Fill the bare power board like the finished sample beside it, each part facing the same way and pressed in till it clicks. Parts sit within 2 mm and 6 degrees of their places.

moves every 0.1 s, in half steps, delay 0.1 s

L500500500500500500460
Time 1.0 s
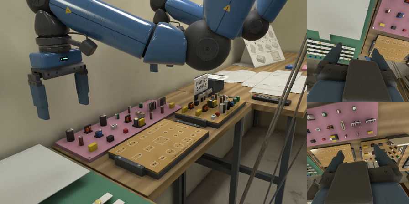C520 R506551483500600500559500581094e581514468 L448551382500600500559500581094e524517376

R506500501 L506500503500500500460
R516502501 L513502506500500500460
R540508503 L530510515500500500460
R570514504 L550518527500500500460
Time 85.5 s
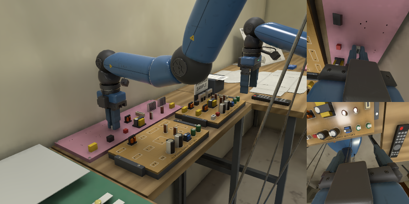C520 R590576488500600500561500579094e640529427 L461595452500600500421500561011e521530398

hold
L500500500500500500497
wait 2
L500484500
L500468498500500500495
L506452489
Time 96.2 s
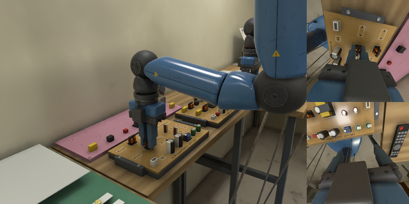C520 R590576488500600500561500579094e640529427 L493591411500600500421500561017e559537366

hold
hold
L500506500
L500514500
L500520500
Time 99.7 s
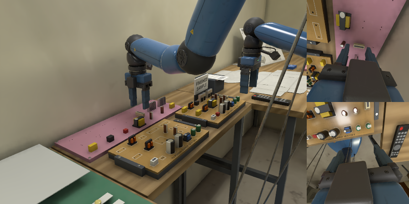C520 R590576489500600500561500579094e640529427 L483587479500600499421501561051e525526412

L500514500
L500504498
hold
hold
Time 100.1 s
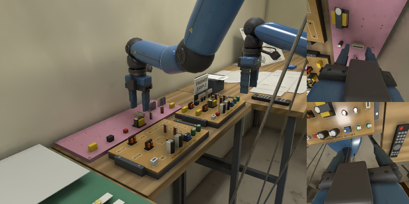C520 R590576488500600500561500579094e640529427 L483589479500600500421500561051e525527411

L500510500
L500522500
L500524500
L498520500
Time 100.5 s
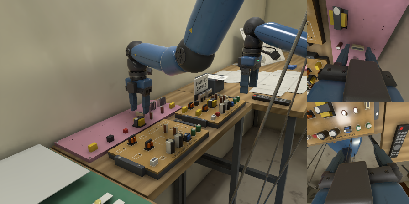C520 R590576488500600500561500579094e640529427 L483593479500600500421500561051e525526412

L500514500
L500508500
hold
hold
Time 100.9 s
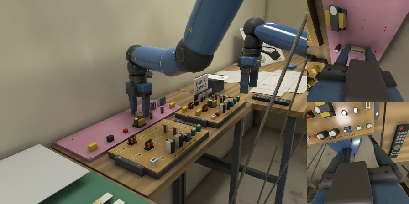C520 R590576488500600500561500579094e640529427 L483595479500600500421500561051e525526412

L500500500500500500485
hold
hold
L500498500
hold
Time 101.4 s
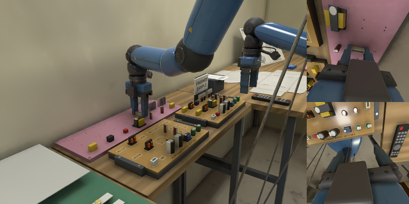C520 R590576488500600500561500579094e640529427 L483595479500600500421500561039e525526412

hold
L500500500500500500495
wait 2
L500484498
L502468498500500500490
L510452491
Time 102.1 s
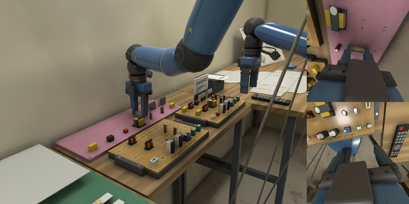C520 R590576488500600500561500579094e640529427 L483593479500600500421500561039e525527411

L521442481
L547444459
L573454437
L587474425
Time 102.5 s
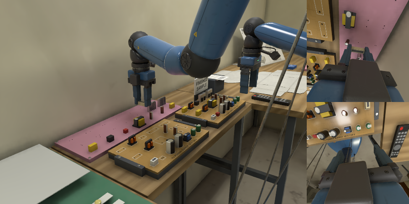C520 R590576489500600500561500579094e640529427 L490581473500600501421499561039e532532402

L592492420
L592508420
L590520424
L573534437
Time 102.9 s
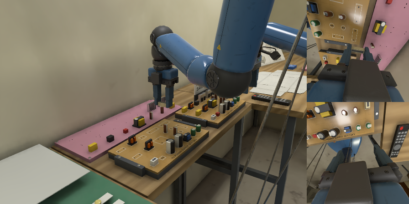C520 R590576488500600500561500579094e640529427 L511580456499600500421499561039e545538382

L552546454
L529546474
L510536491
L500522500
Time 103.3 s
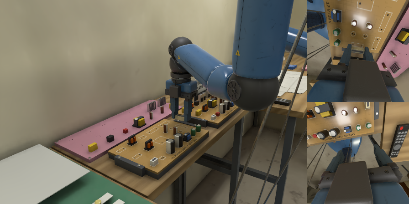C520 R590576488500600500561500579094e640529427 L520589447500600500421500561039e549538373

L500510502
L500506500
L500504500
L500504500
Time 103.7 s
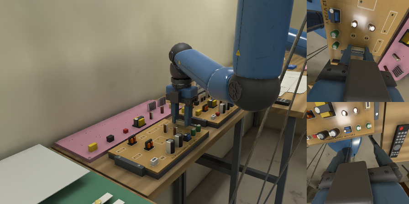C520 R590576488500600500561500579094e640529427 L520592447500600500421500561039e549538373

hold
hold
L500500500
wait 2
L500508500
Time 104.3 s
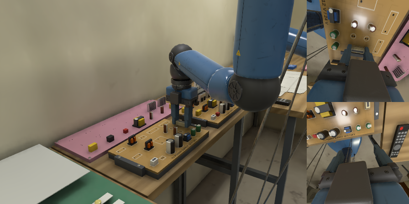C520 R590576488500600500561500579094e640529427 L520592447500600500421500561039e549538373

L500516500
L500518500
L500520500
hold
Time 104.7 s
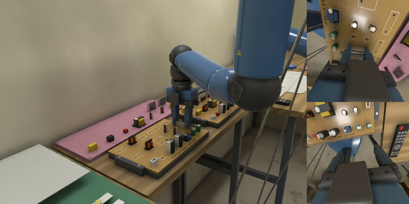C520 R591576488500600500561500579094e640529427 L520593447500600500421500561039e549538373

hold
hold
hold
L500514500
L500508500
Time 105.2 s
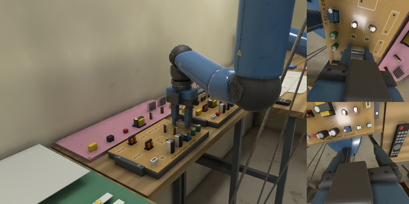C520 R591576488500600500561500579094e640529427 L520593447500600500421500561039e549538373

L500502500
L500498500500500500510
L500498500500500500508
hold
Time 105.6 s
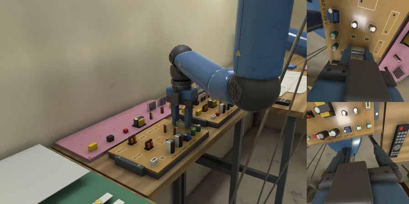C520 R590576488500600500561500579094e640529427 L520593447500600500421500561039e549538373

hold
hold
hold
L500498500
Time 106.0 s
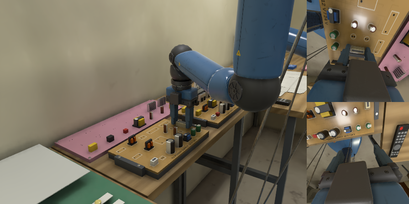C520 R590576488500600500561500579094e640529427 L520593447500600500421500561047e549538373

L500486500
L500474502
L494468511
L486468526500500500480
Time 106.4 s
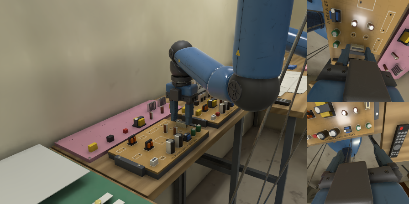C520 R590576488500600500561500579094e640529427 L520588448500600500421500561047e548538374

L466478557
L449492587
L440500602
L438500607
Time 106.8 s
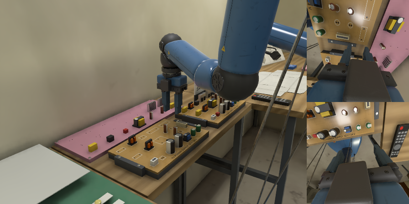C520 R590576488500600500561500579094e640529427 L510585465500600500421501561027e540536392

L437498609
L439498608
L449498589
L460500568
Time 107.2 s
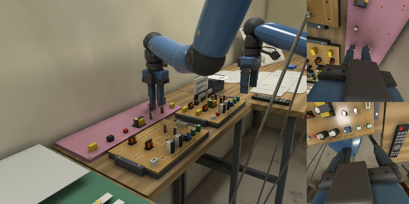C520 R590576488500600500561500579094e640529427 L497585488500600499421501561027e529526416

L477500539
L494500513
L500500502
hold
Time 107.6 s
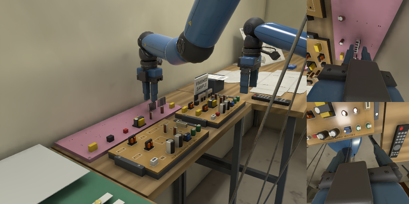C520 R590576488500600500561500579094e640529427 L494585493500600500421500561027e527522421

hold
hold
L500514500
L500528500
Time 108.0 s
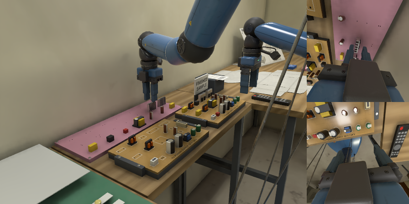C520 R590576488500600500561500579094e640529427 L494586493500600500421500561027e527522421

L500530498
L500528498
L500518500
L500508500
